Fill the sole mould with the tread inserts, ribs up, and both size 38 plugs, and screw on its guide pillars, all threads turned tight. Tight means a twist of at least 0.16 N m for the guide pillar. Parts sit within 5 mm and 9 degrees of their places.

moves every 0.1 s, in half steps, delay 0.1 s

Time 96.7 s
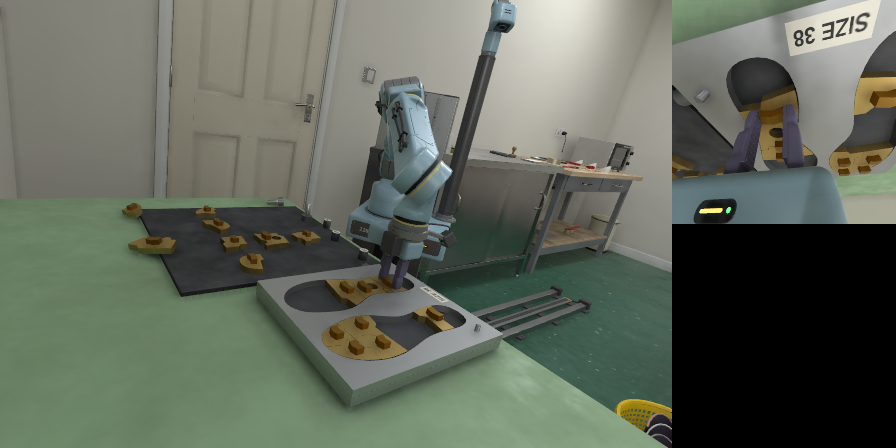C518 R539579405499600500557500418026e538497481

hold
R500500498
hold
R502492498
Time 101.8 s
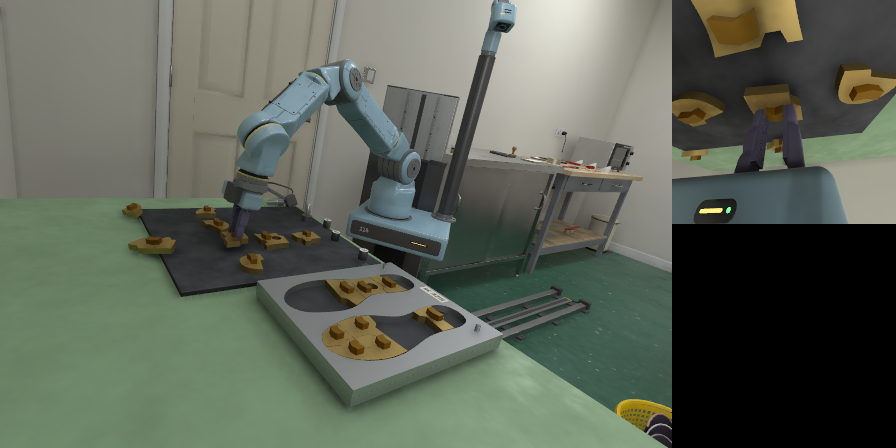C518 R461576432486598489561500421017e501493505

R574468434500502500500
R578480430500502500500
R580492430500502500500
R580496430500504500500
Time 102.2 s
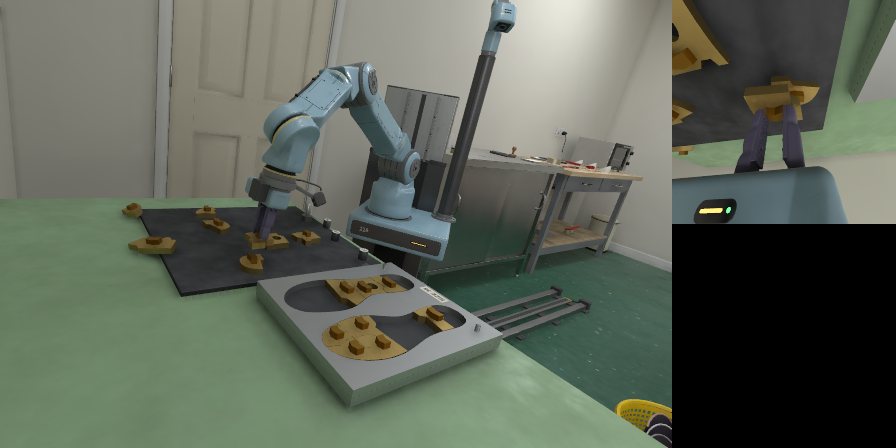C518 R475570420486598490560500420017e510493497

R580498428
R582500426500502500500
R580504430498502500500
R576508434498502500500
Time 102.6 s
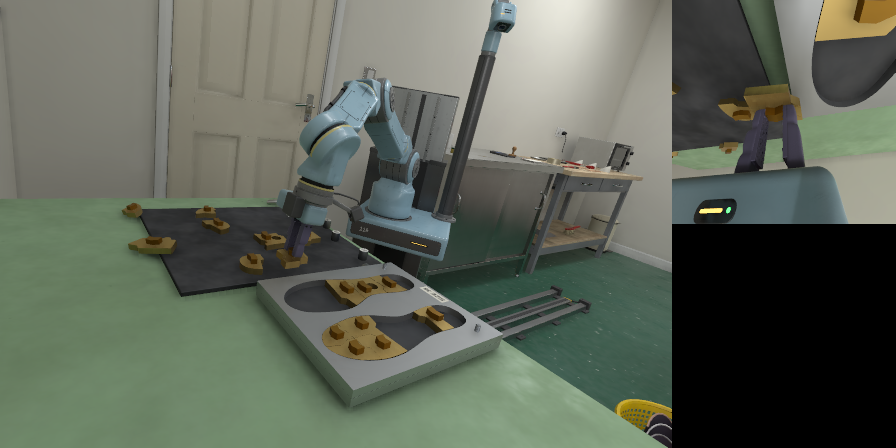C518 R495570402485598490558500419017e521501485

R559512448500502500500
R539514463500502500500
R516508482
hold
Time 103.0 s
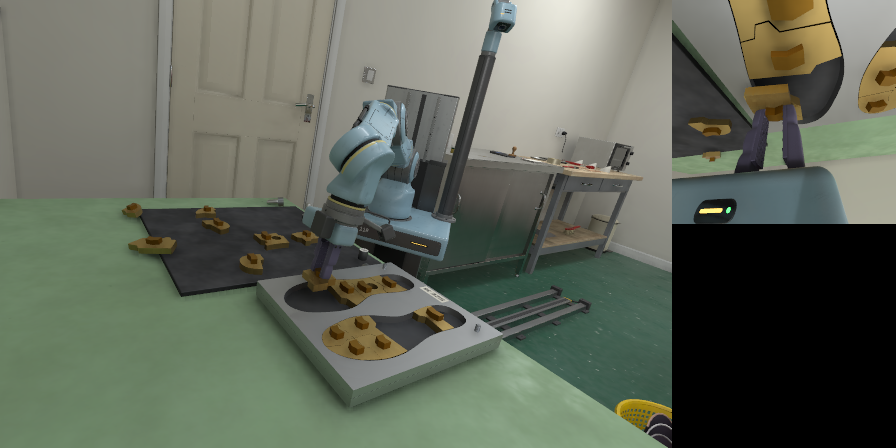C518 R506573392485598490557500418017e531512477

hold
R500498502
hold
hold
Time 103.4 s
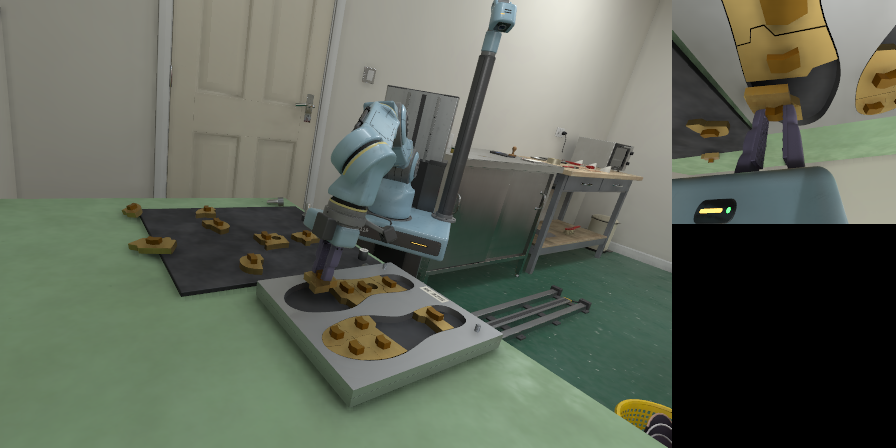C518 R506573392485598490557500418017e531513476

hold
R500502500
R500506498502500502500
R500510498
R500508500
R498508502
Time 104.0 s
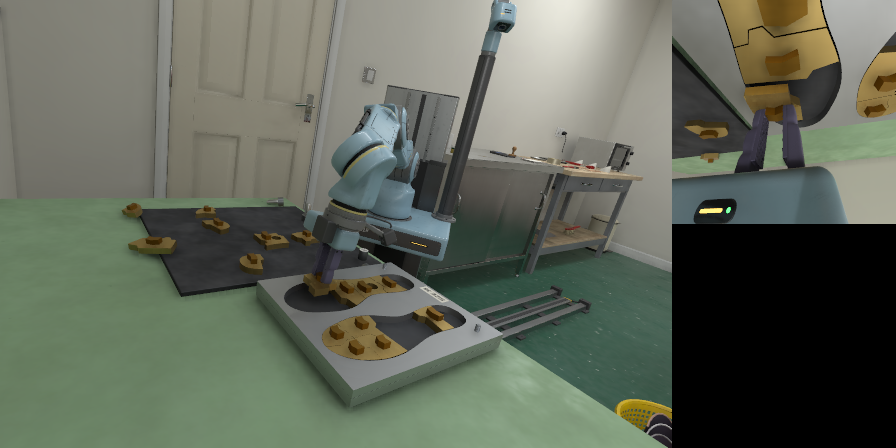C518 R506574391485598490557501418017e532514475

R500508500
R500508500
R500508500
R500508502
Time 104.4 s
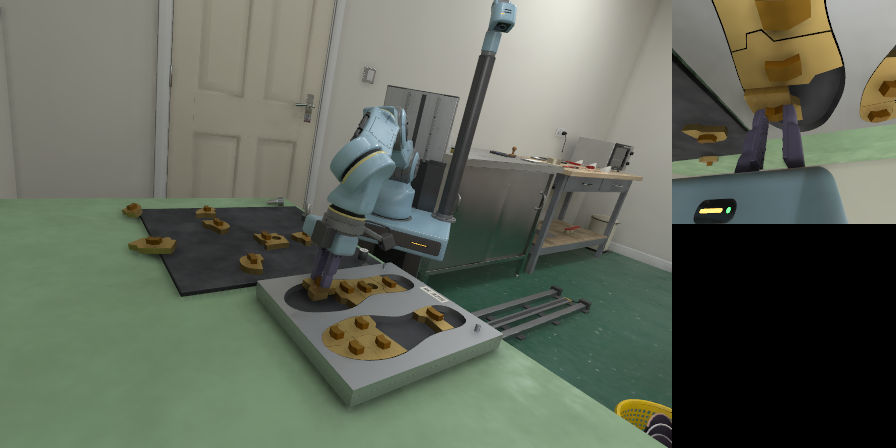C518 R506576392484598490557501418017e531515475

R500508502
R500502500
hold
hold
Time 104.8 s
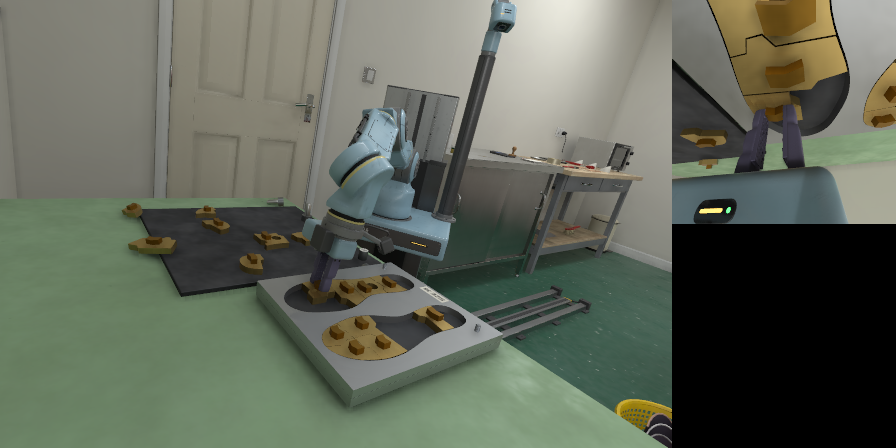C518 R506578392485598490557501418017e531515475

hold
R500500500500500500510
R500500500500500500507
hold
hold
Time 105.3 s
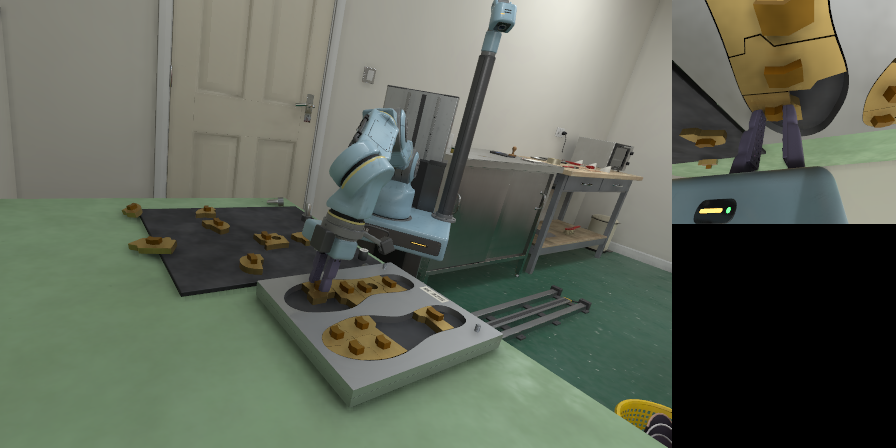C518 R506578392485598490557501418024e531515475

hold
R502500498
R502492498
R502478498
R484466510500502498500
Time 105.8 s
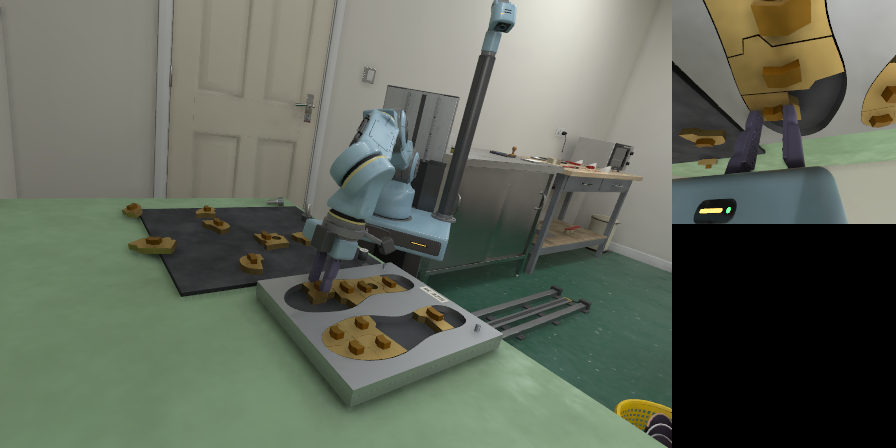C518 R507578391485598490557501418025e531516475

R451462529504504494500e463484521
R423468548506508490510
R413480554506508486500
R412494556508508486500
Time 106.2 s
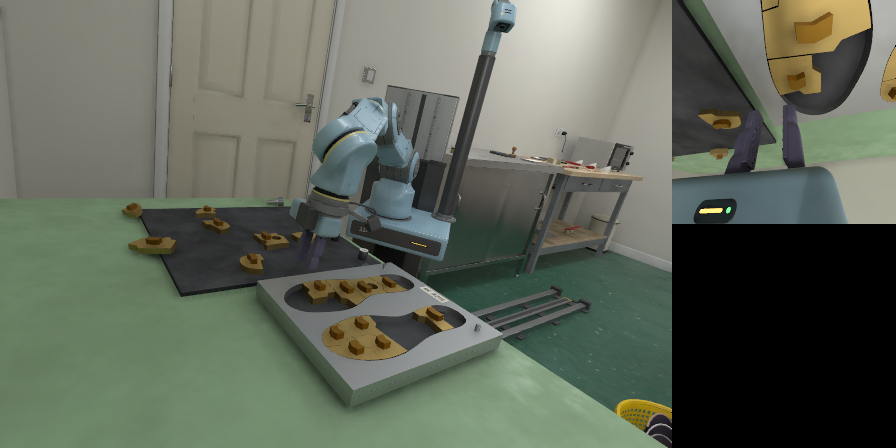C518 R497570397488599493554501416026e525512479

R410504556508508486500
R421512548506508488500
R443516535504506492500
R472516517502504496500
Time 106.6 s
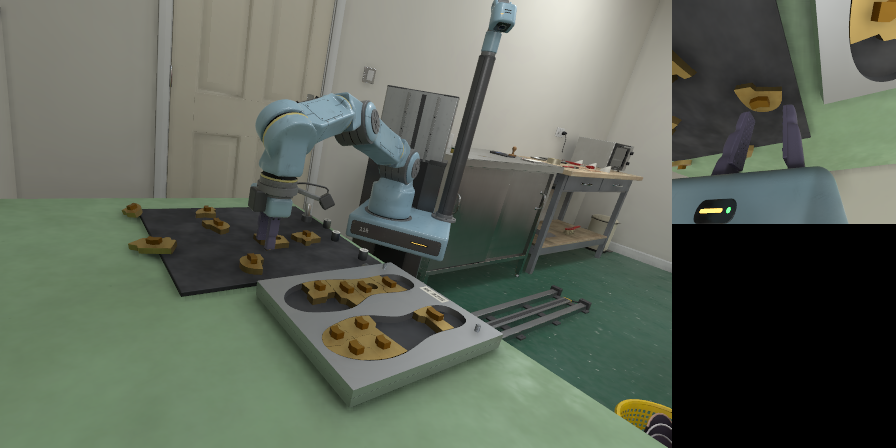C518 R478570408498600499549500413035e513515483

R488506508
hold
hold
hold
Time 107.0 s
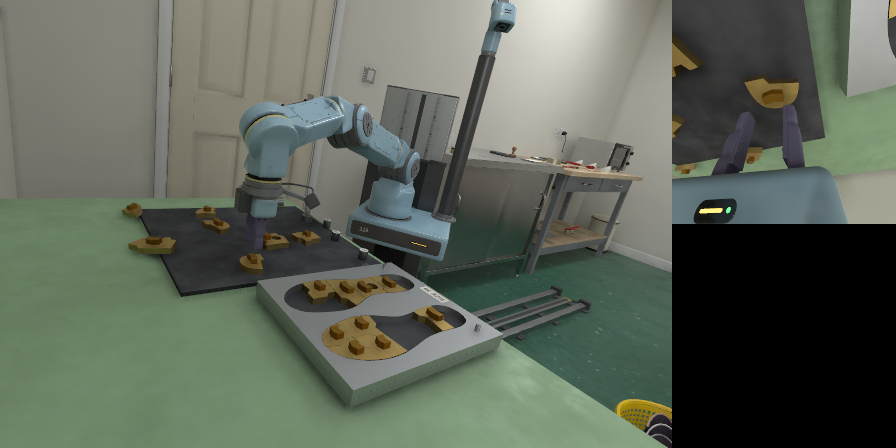C518 R474572411500600500547500412035e511517484

R500518498
R502536498502500500500
R502538500
R500526500
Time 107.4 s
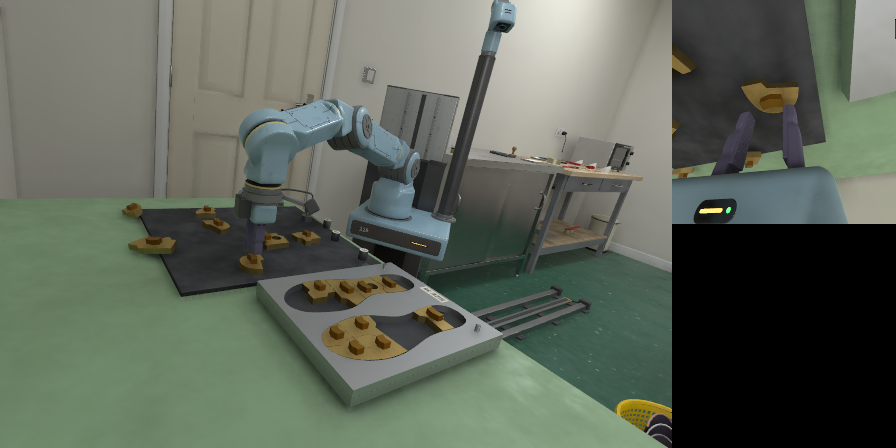C518 R475576411500600500547500412035e510519484

R498514502
R500510502
hold
hold
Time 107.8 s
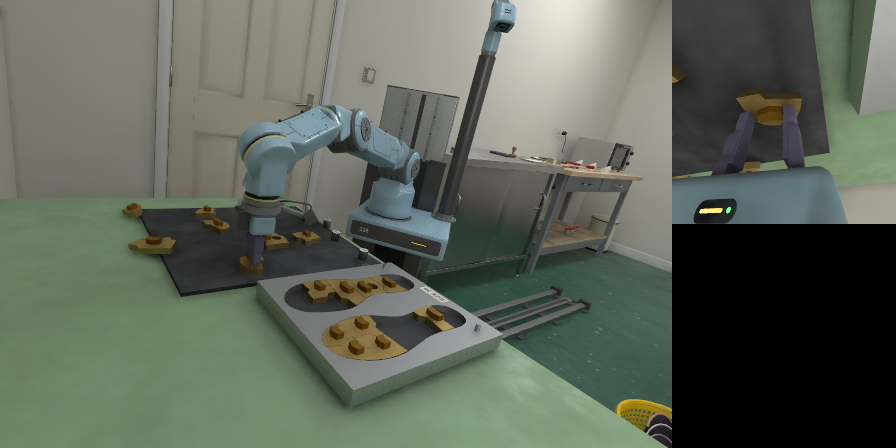C518 R475580411500600501547501412035e510520484

hold
R500500500500500500465
hold
hold
hold
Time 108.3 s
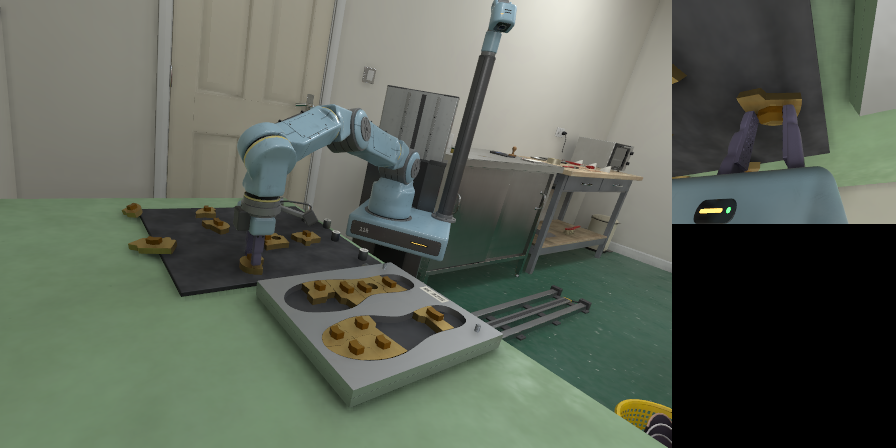C518 R475580411500600501547501412026e510520484

hold
hold
hold
hold
R500474500
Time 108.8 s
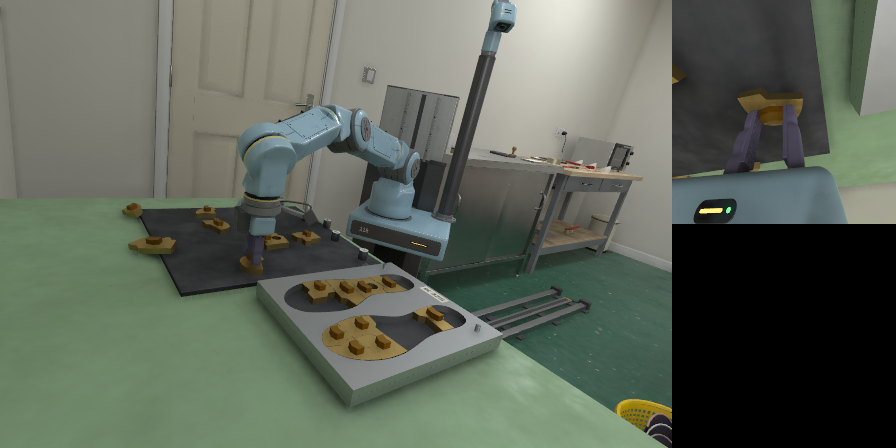C518 R475580411500600501547501412025e510520484

R504450498500496500500
R522442495500476502500
R540458489500454502500
R550472487500444500500
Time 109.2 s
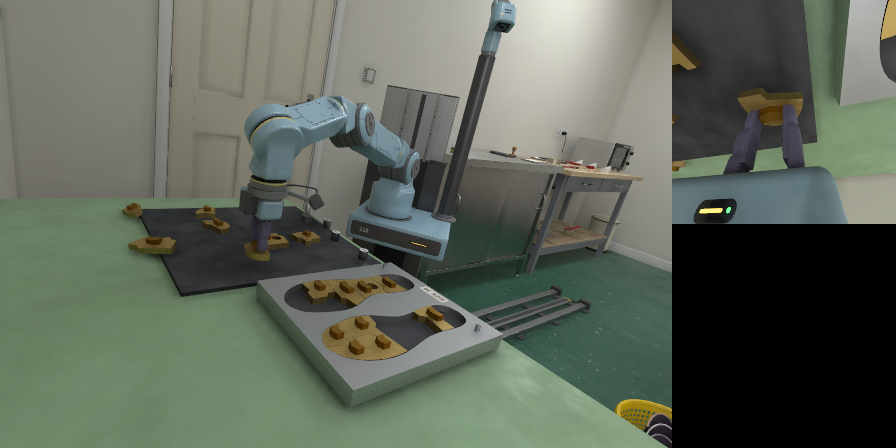C518 R478572410499600501558501418025e512516484

R554482487500440500500
R556490485500440500500
R554490487500442500500
R552492487500442500500
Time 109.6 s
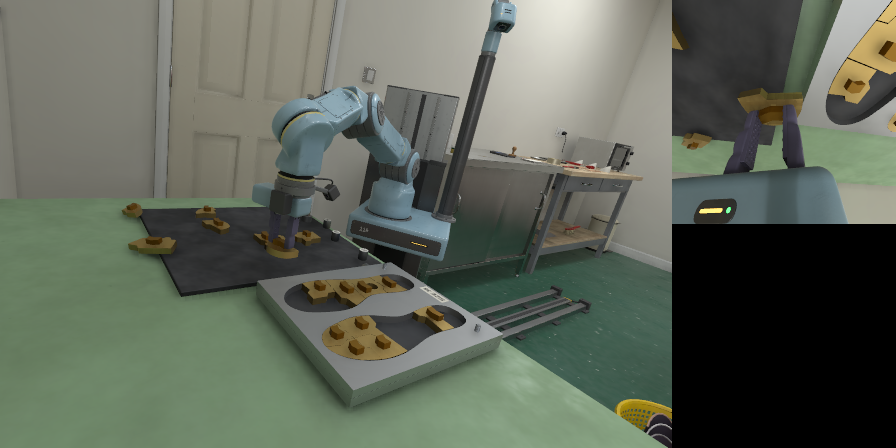C518 R490568407499600500588501452025e516510483

R554492487498442500500e510486500
R554496485500442500500e512492500
R552494487500442500500
R556496487500440500500
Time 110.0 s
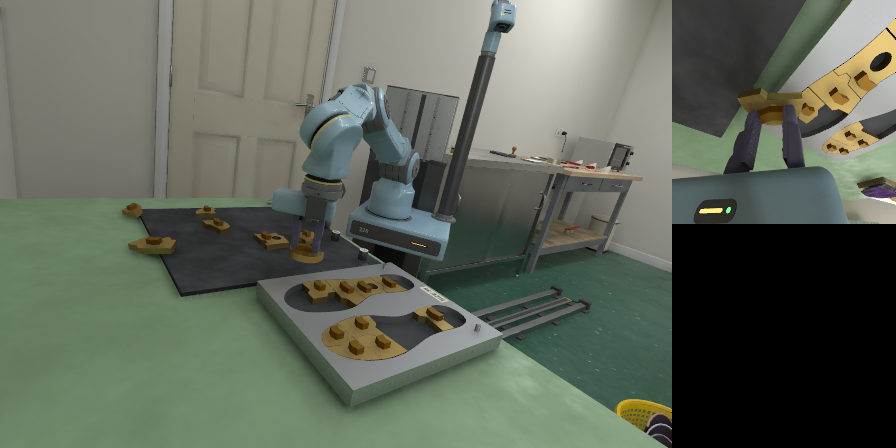C518 R501567404499600500600501494025e520507483

R554496487500440500500
R554496487500440500500
R554498487500442500500
R552498487498442500500
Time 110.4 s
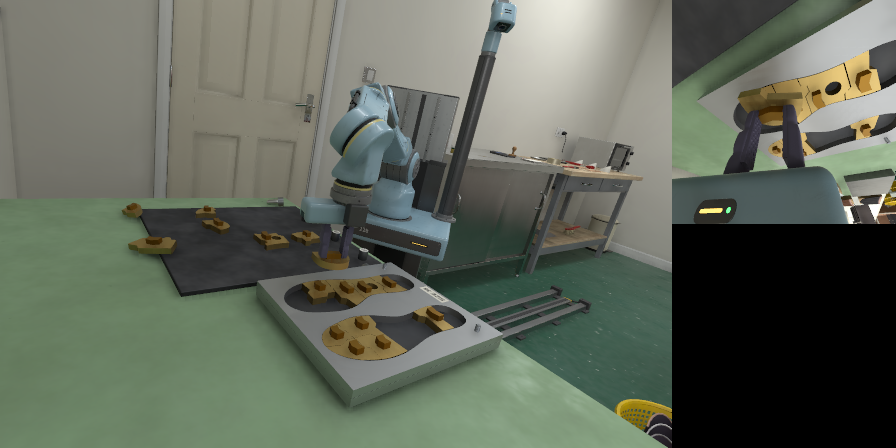C518 R513567402499600500592501539025e524505482

R554500487498442500500
R552498487500442500500
R554500487500440500500
R554502487500440500500
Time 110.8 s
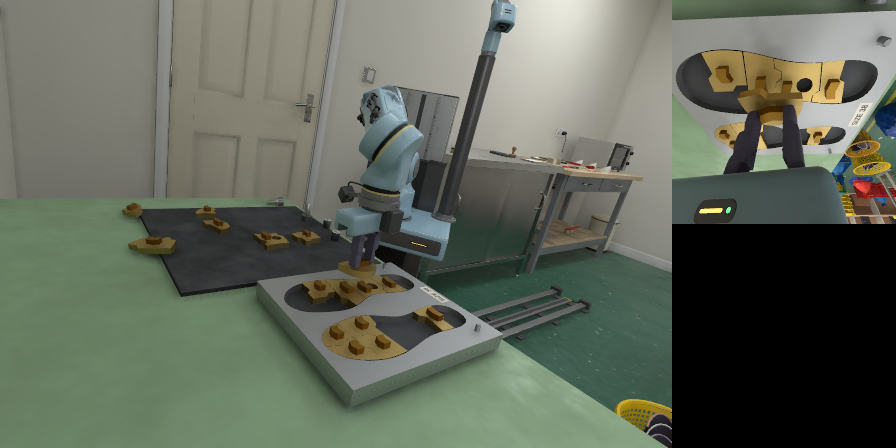C518 R523567399499600500570501571025e529505480

R552500487500442500500
R552500487500442500500
R554502487498440500500
R554502487498442500500
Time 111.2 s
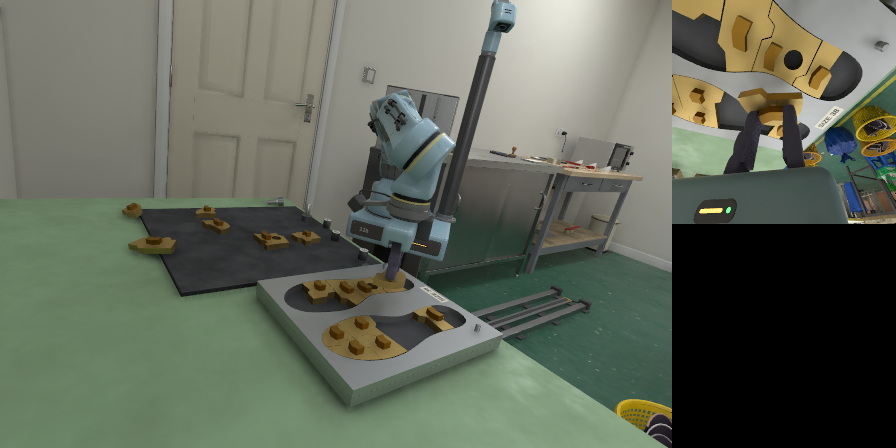C518 R537567396500600500527500596025e535507477

R554504487500440500500
R552506487500442500500
R552508487500442500500
R552510485500440500500
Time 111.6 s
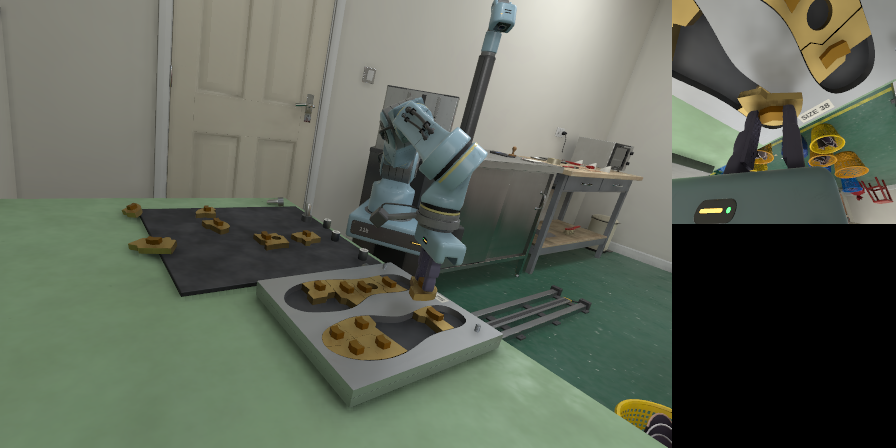C518 R549569393500600500482500598025e541510475

R552514487500444500500
R540516491498456500500
R526516495498470500500
R512512496500484500500
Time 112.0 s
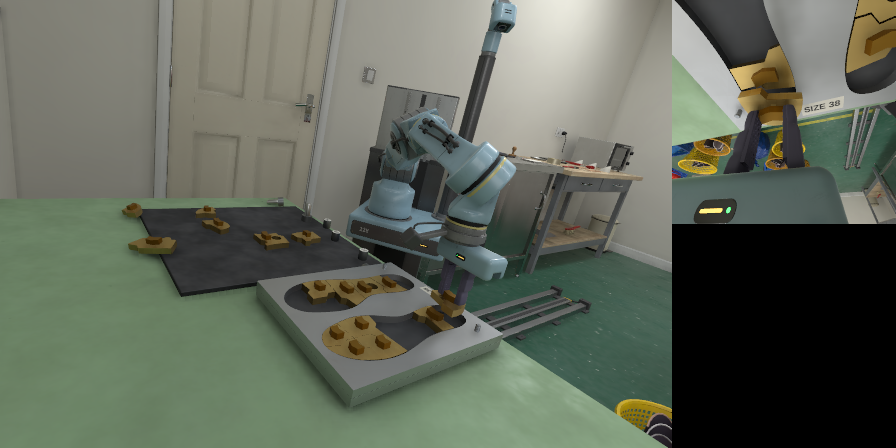C518 R558572391499600499447500585025e548514472

hold
hold
hold
hold
R500502500
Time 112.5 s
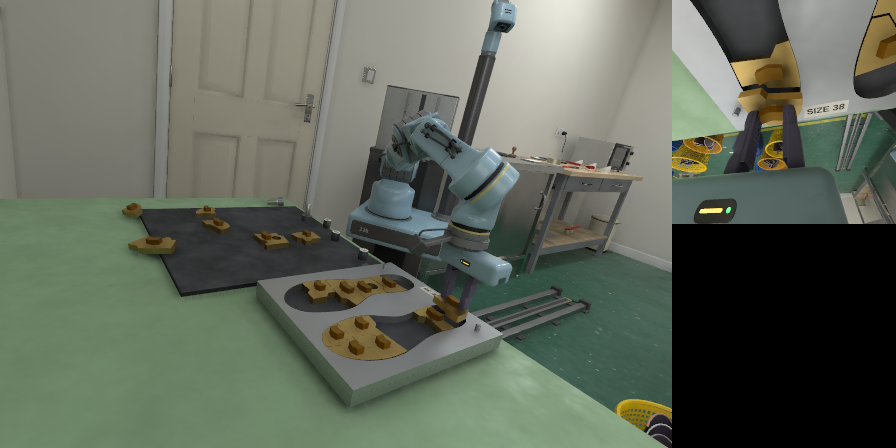C518 R559573390499600500444500583025e549515471

R500506498
R498508498
R498508500
R500508500
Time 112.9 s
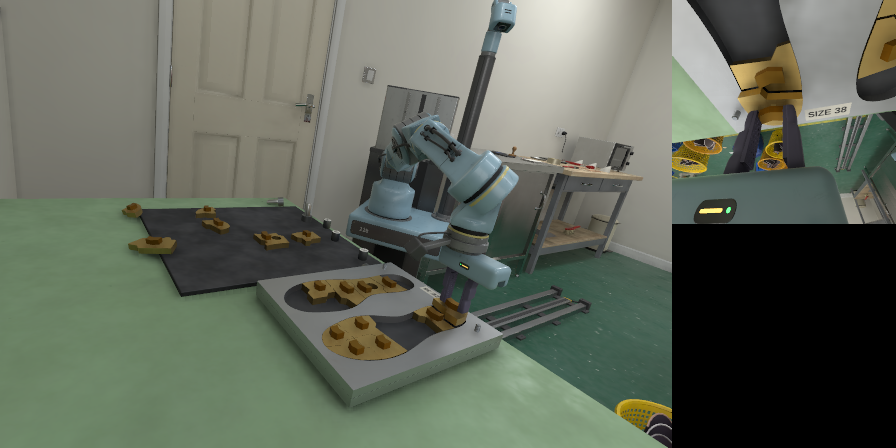C518 R559575390499600500444500583025e549516471

R502508500
R500508500e494506498
R498508500e492508498
R498508500
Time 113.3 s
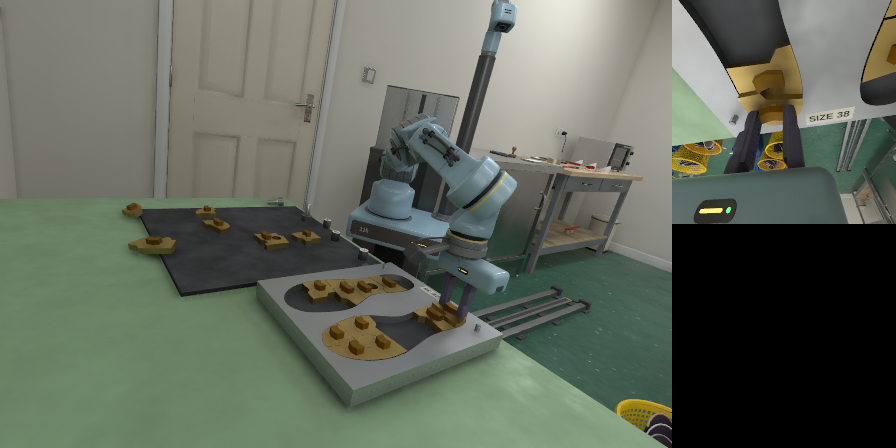C518 R559577390499600500444500583025e549517471

R502506500
hold
hold
hold
R500500500500500500510
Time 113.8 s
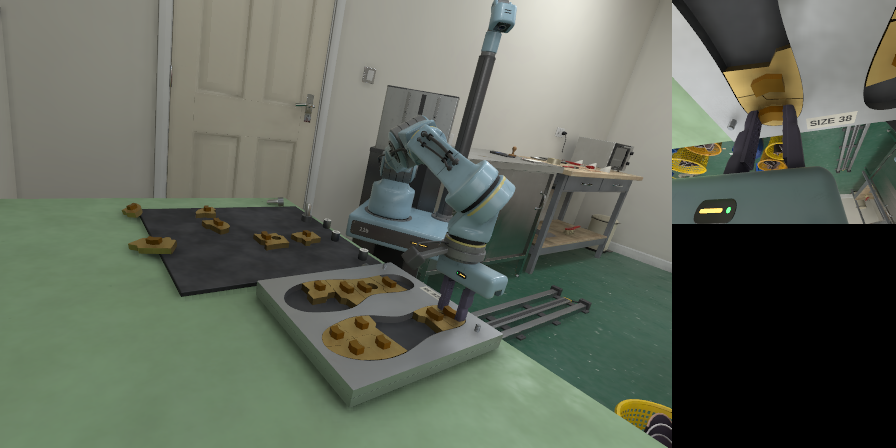C518 R559578390499600500444500583025e548518470

R500500500500500500507
hold
hold
hold
R498500502
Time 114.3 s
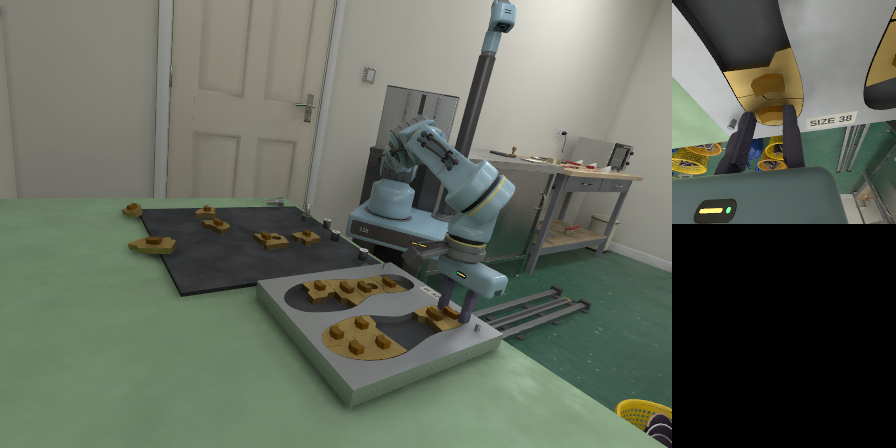C518 R559578390499600500444500583033e548518470

R498492504
R498478504
R484468512498510504500
R455466529496528508500
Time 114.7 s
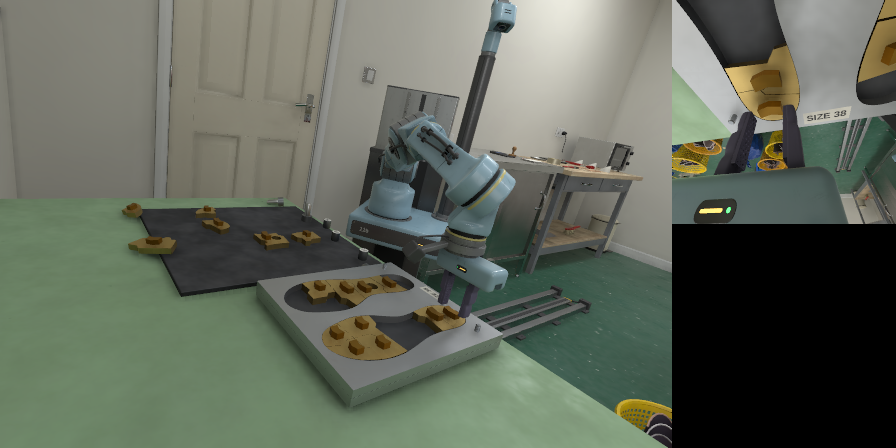C518 R559575391499600500444500583033e548516471

R429466544494542512491
R418476556496548514500
R416488562496550516500
R416492566498548516500e455442547
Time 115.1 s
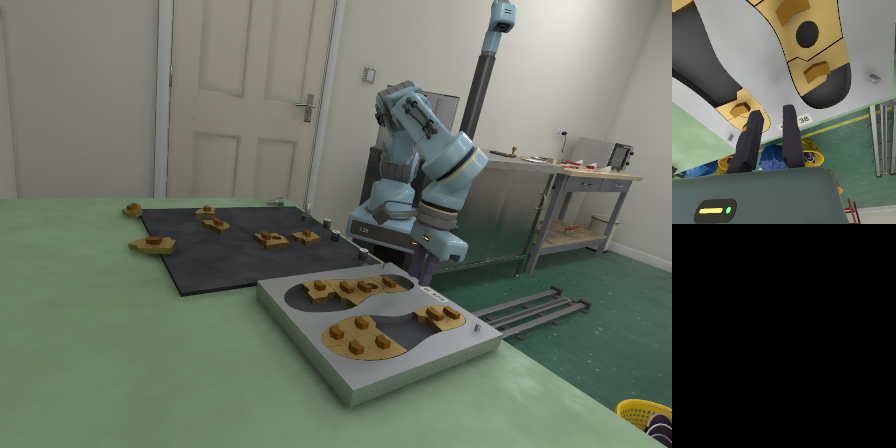C518 R543570401489599497473499596024e537501479

R420494570500548516500
R422496574500548516500
R426498576502546516500
R426498580502546514500
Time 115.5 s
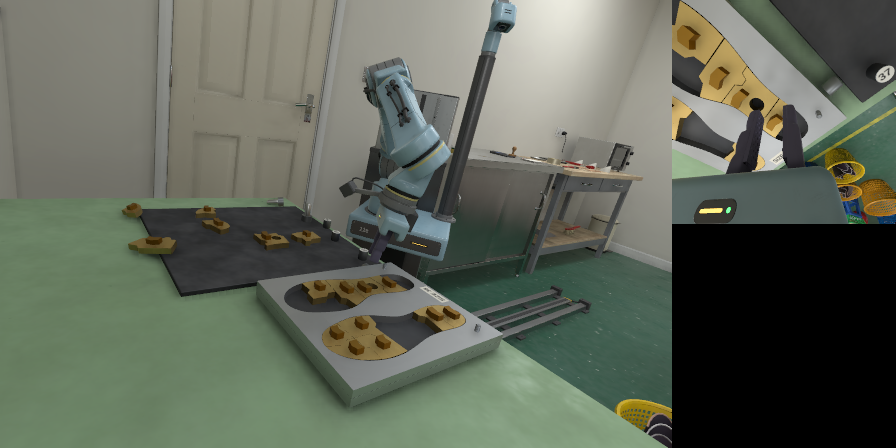C518 R526568417477597502509500600024e529489489

R432500582504546514500
R436500584506546514500
R440502586508544514500
R442504590508544512500e483476532
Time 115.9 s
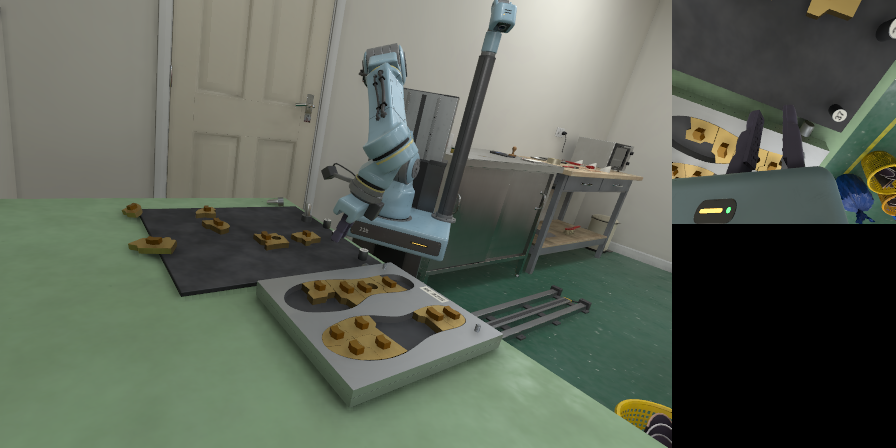C518 R511569435470594514542500591024e526481497

R446504593508546512500e481480532
R451508595510544512500
R462508585510540510500
R472510563508530506500
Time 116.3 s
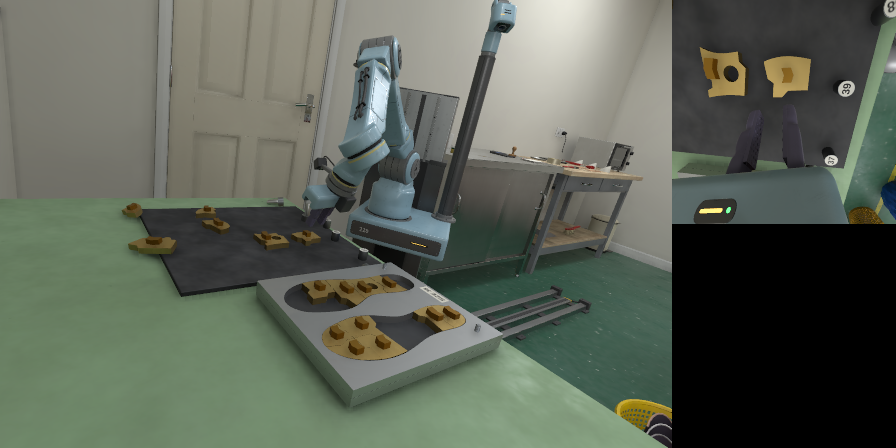C518 R500570455469590530570500572024e523476504

R485510538506518504500
R496506516
hold
R500500500500500500500
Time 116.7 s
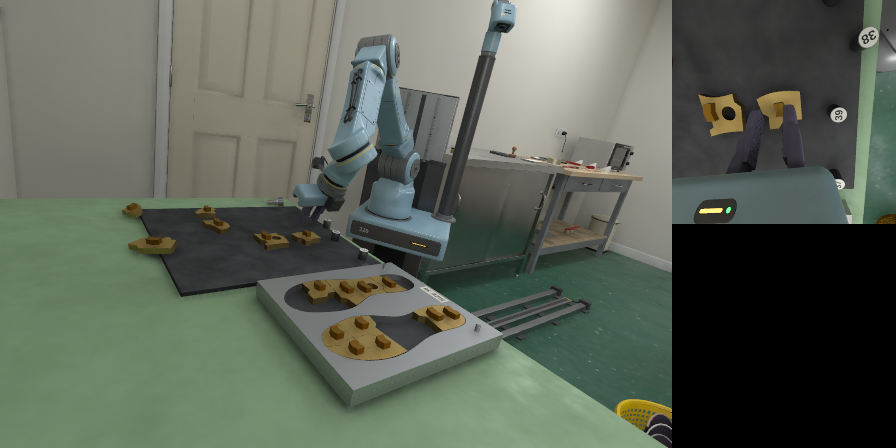C518 R497571463470588536578500563024e522475506

hold
R500508498
R500526500
R500536500
R500532500
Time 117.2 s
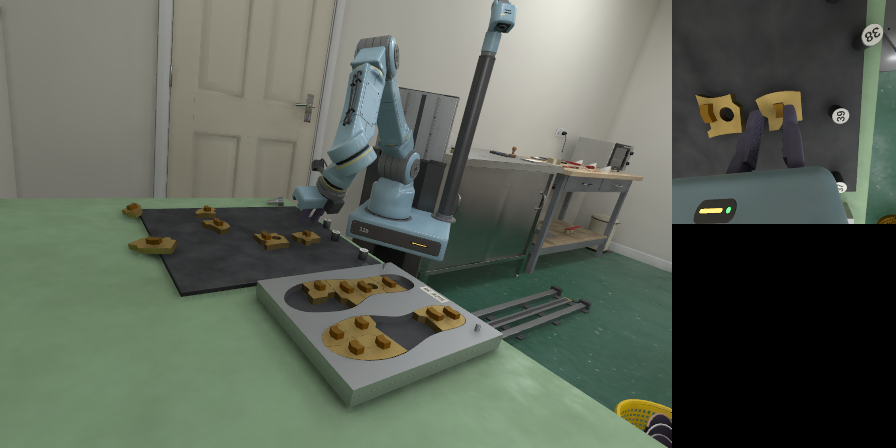C518 R497574463470588536578500563024e521476505

R500522500
R500512498
R500506498
hold
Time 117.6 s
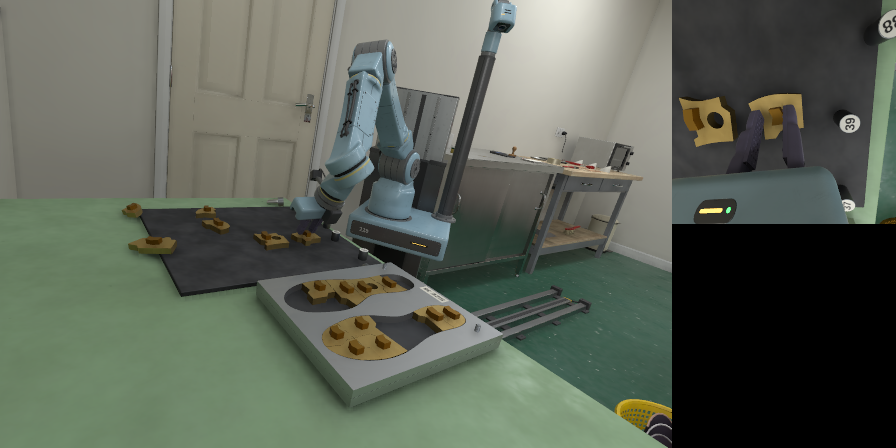C518 R497579463470588536578500563024e520479503

hold
R500500500500502500476
hold
hold
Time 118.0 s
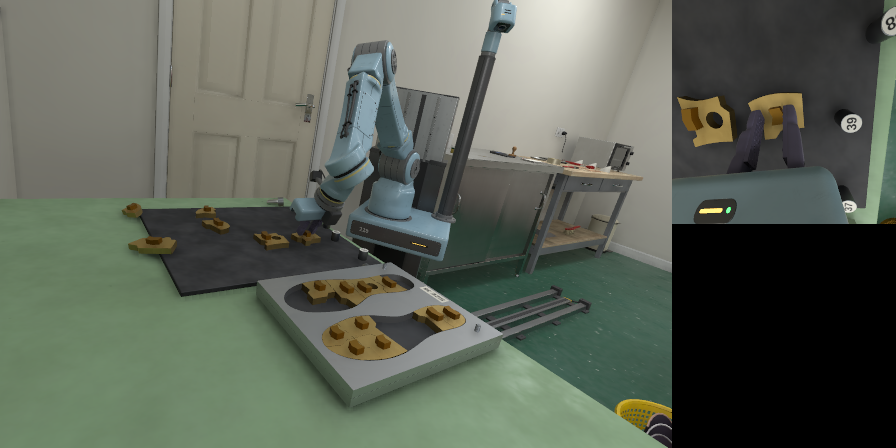C518 R497579462470588536578500563020e520479503

hold
hold
hold
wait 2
R500476500
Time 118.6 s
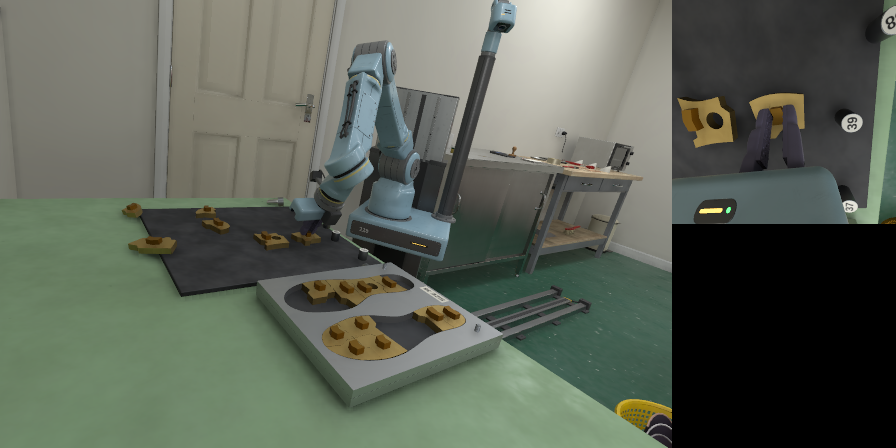C518 R497579462471588537578500562014e520479503

R502452500500504500500
R512446500500522502500
R524456499502542500500
R532472495502554500500
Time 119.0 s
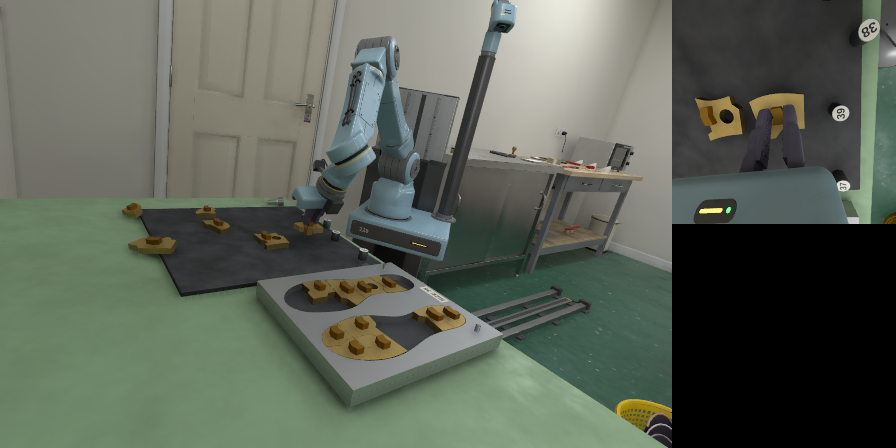C518 R498572463473588538582501557014e522475505

R534482491500558500500e496510490
R536490485500558500500
R539492481500560500500
R539494475500558500500
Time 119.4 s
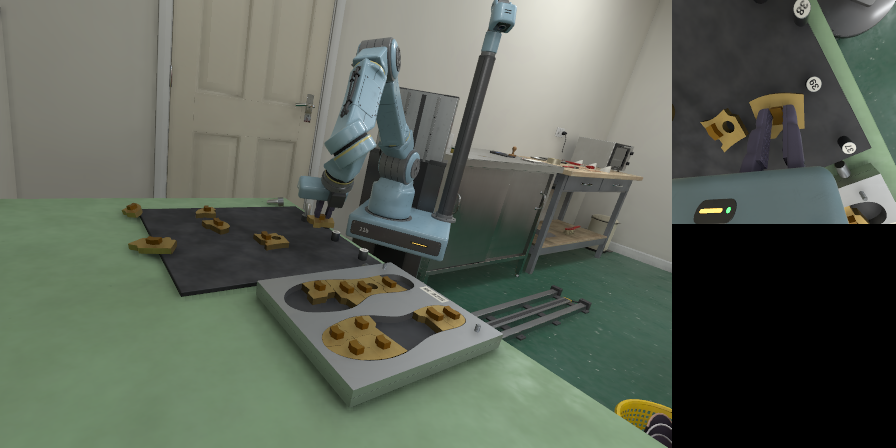C518 R504568461489588546597500523014e522477503

R539494469500558498500
R539494465500558498500
R537494459500558500500
R533496455500558500500
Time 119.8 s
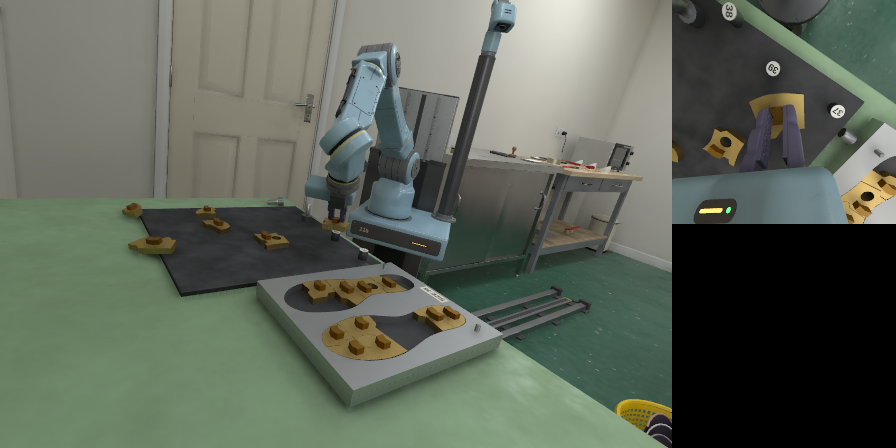C518 R514566454513588545596500473014e522480500

R531498449500558500500
R529498445500558500500
R528498441500558500500
R522498437500558498500
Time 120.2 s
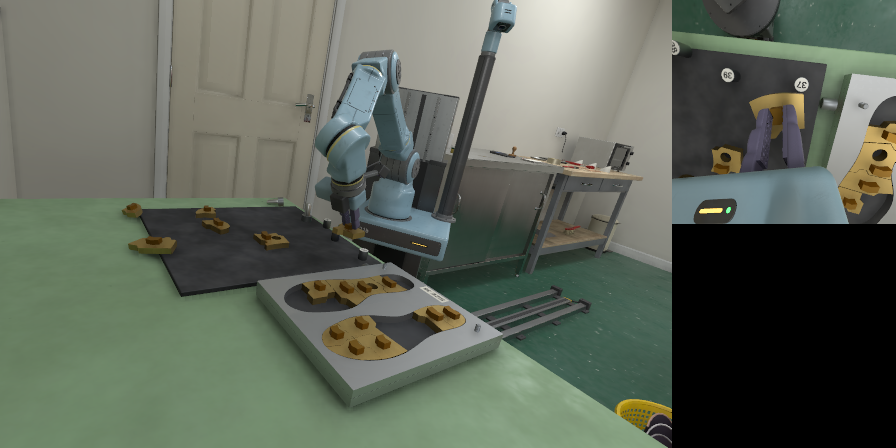C518 R520566445528588537579500439014e523485495

R518498434500556498500
R512500432500558500500
R508500428500558500500
R504500428500558500500
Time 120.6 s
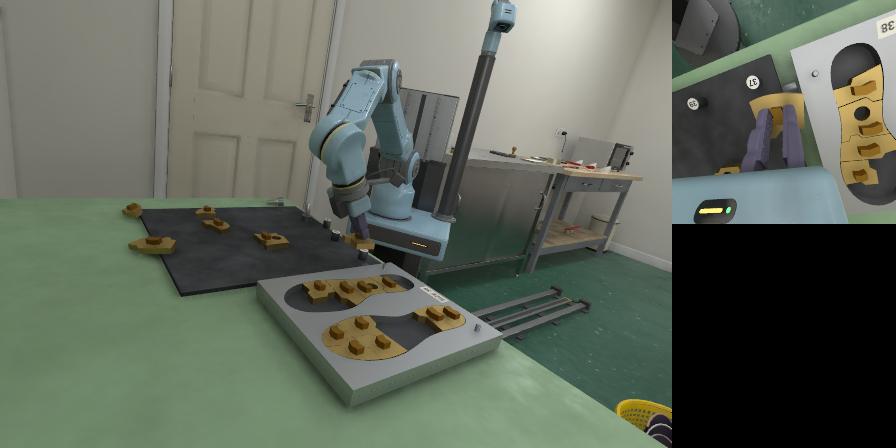C518 R525566429543588519541500409014e524490491

R498502426500558500500e500528482
R492502426500558502500e500530482
R486504424500558502500e505532480
R482504425498558500500
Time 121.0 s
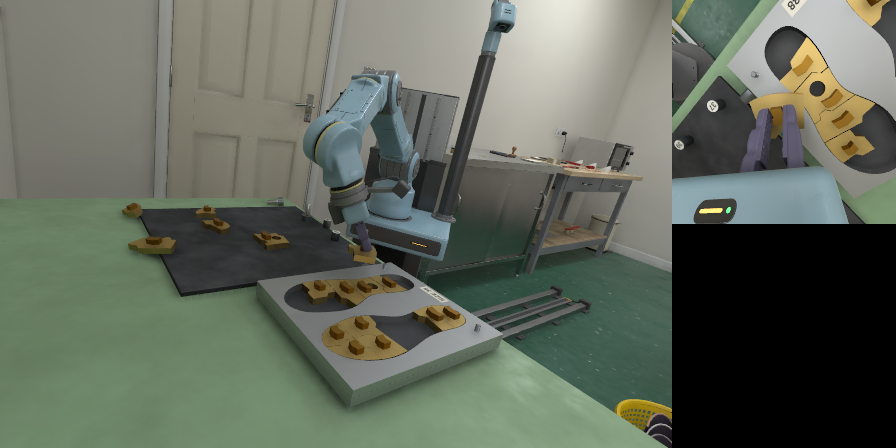C518 R525566413547588500498501400014e525496486

R476506425498558500500
R472506429500558500500
R466508431500558502500
R460510435500558502500
